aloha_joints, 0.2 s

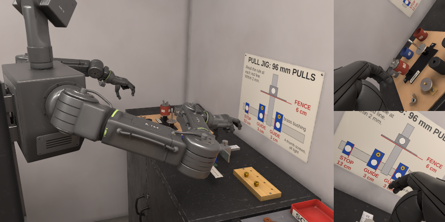R joints 66 43 -76 105 6 -76 98, 643 -183 132, 54 3 -84, 77 -41 49, 81, tips 13 -8 104, 20 87 105, 5 88 105, -9 34 56, -18 33 50. L joints 99 90 -104 118 61 -37 18, 513 379 161, 32 12 -94, -90 36 -26, 53, tips 12 -6 104, 20 -72 105, 5 -72 106, -8 -34 56, -18 -33 50. Torso joints 768. Base. Camera -132 -866 561, 55 77 -33, 81 -58 2
[1.735, 1.563, -1.810, 2.058, 1.069, -0.650, 0.312, 0.66, 0.012, -0.006, 0.104, 0.020, -0.072, 0.105, 0.005, -0.072, 0.106, -0.008, -0.034, 0.056, -0.018, -0.033, 0.050, 1.149, 0.749, -1.334, 1.833, 0.096, -1.319, 1.710, 1.00, 0.013, -0.008, 0.104, 0.020, 0.087, 0.105, 0.005, 0.088, 0.105, -0.009, 0.034, 0.056, -0.018, 0.033, 0.050, 0.768, 0.000, 0.000, 0.000]

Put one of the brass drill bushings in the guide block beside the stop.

[1.736, 1.563, -1.810, 2.059, 1.069, -0.652, 0.313, 0.66, 0.012, -0.006, 0.104, 0.020, -0.072, 0.105, 0.005, -0.072, 0.106, -0.008, -0.034, 0.056, -0.018, -0.033, 0.050, 1.020, 0.772, -1.164, 1.849, 0.091, -1.244, 1.504, 0.86, 0.013, 0.000, 0.105, 0.020, 0.077, 0.106, 0.005, 0.080, 0.105, -0.009, 0.034, 0.056, -0.018, 0.033, 0.049, 0.767, 0.000, 0.000, 0.000]
